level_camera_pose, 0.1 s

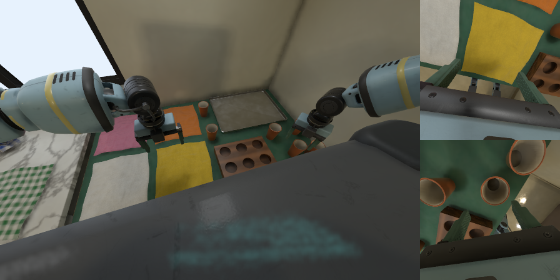R 380 490 343, 0 100 -1, 78 -1 -63, 82. L -161 417 279, 0 100 0, 96 0 29, 110. Base. Camera 607, 0 81 58, 100 0 0
R595622336500600499578499437082 L460604320500600500596500529110 B500500500

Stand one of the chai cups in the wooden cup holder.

R598625337500600500574500433082
